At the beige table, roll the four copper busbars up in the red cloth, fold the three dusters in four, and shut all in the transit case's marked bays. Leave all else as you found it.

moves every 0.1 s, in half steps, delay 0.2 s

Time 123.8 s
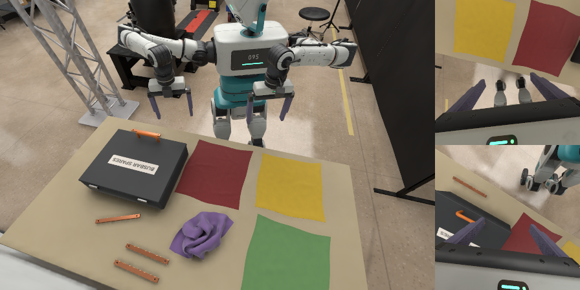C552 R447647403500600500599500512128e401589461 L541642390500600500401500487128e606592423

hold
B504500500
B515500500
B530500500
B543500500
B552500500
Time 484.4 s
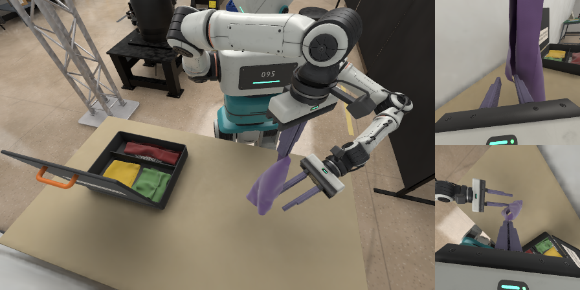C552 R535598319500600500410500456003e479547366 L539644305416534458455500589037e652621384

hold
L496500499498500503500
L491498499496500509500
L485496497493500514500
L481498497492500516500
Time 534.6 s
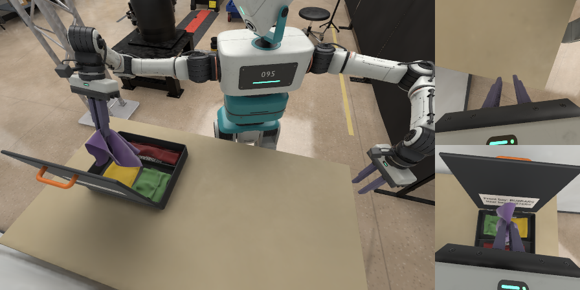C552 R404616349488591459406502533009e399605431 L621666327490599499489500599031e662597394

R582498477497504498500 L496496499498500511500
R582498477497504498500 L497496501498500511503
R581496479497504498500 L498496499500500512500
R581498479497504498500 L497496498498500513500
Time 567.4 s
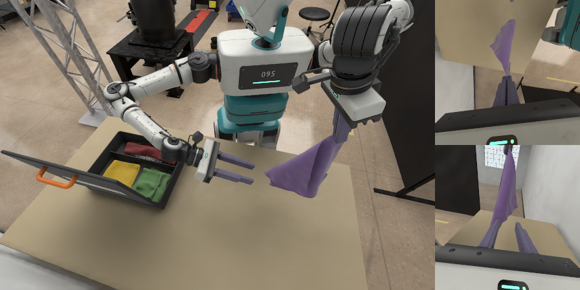C552 R522638325594530483483500402044e406609389 L570594325534594504489500599002e595548378

hold
hold
hold
hold
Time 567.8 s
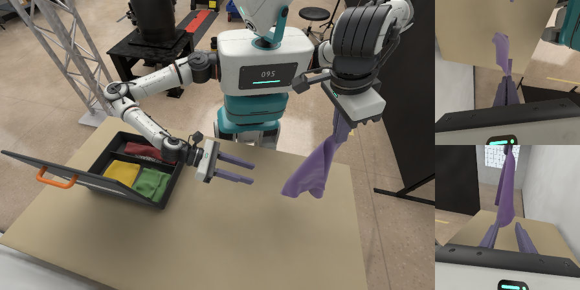C552 R522638325594530483483500402044e406609389 L570594325534594504489500599002e595548378

hold
hold
hold
hold
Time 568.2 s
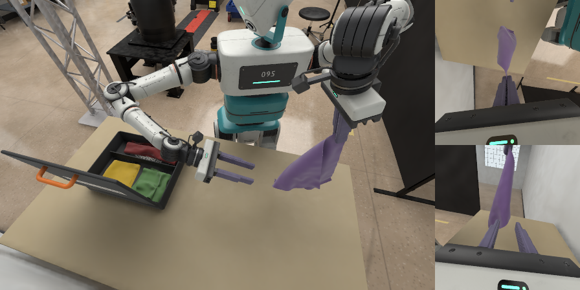C552 R522638325594530483483500402044e406609389 L570594325534594504489500599002e595548378

hold
hold
hold
hold
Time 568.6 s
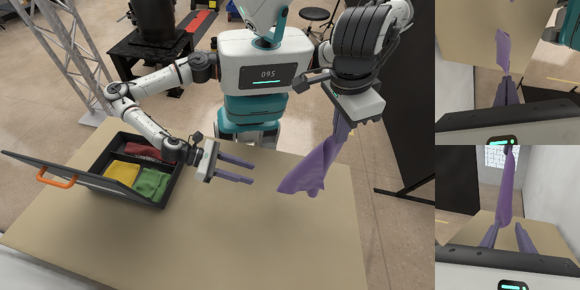C552 R522638325594530483483500402044e406609389 L570594325534594504489500599002e595548378

hold
hold
hold
hold
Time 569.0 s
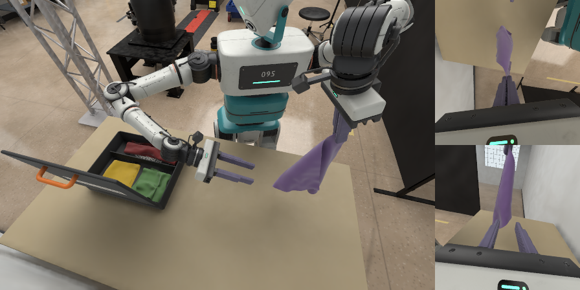C552 R522638325594530483483500402044e406609389 L570594325534594504489500599002e595548378

hold
hold
hold
hold
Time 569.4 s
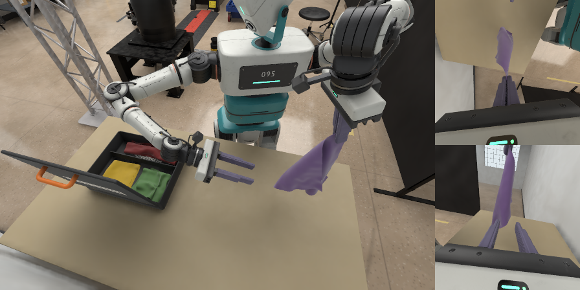C552 R522638325594530483483500402044e406609389 L570594325534594504489500599002e595548378

hold
hold
hold
hold
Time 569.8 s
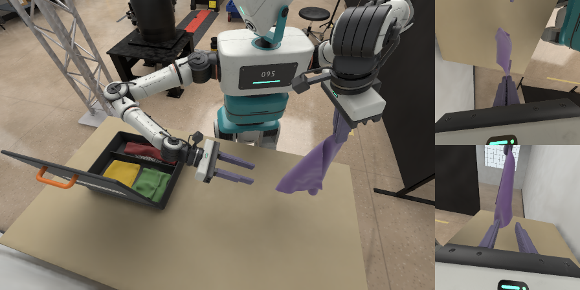C552 R522638325594530483483500402044e406609389 L570594325534594504489500599002e595548378

hold
hold
hold
hold
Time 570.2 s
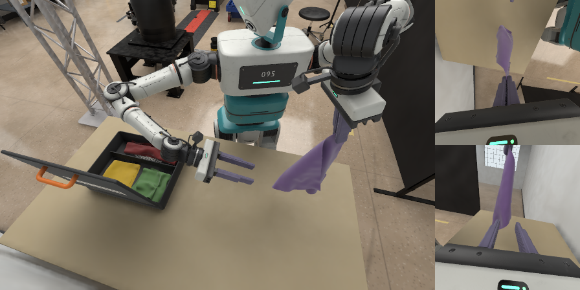C552 R522638325594530483483500402044e406609389 L570594325534594504489500599002e595548378

hold
hold
hold
hold
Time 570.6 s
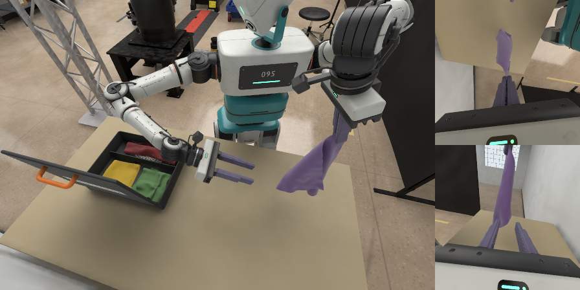C552 R522638325594530483483500402044e406609389 L570594325534594504489500599002e595548378

hold
hold
hold
hold
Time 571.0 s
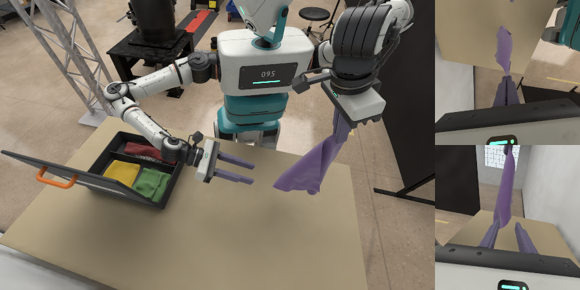C552 R522638325594530483483500402044e406609389 L570594325534594504489500599002e595548378

hold
hold
hold
hold
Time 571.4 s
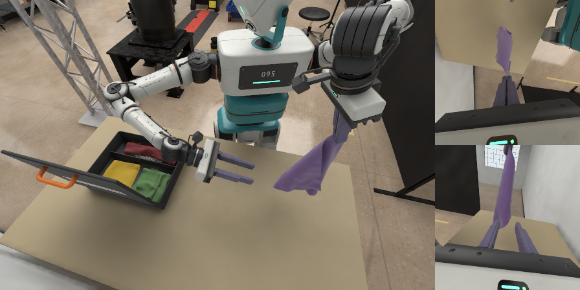C552 R522638325594530483483500402044e406609389 L570594325534594504489500599002e595548378

hold
hold
hold
hold
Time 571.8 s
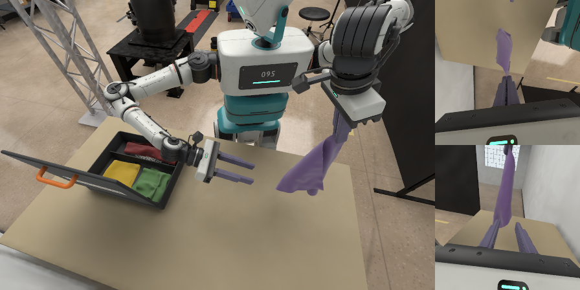C552 R522638325594530483483500402044e406609389 L570594325534594504489500599002e595548378

hold
hold
hold
hold
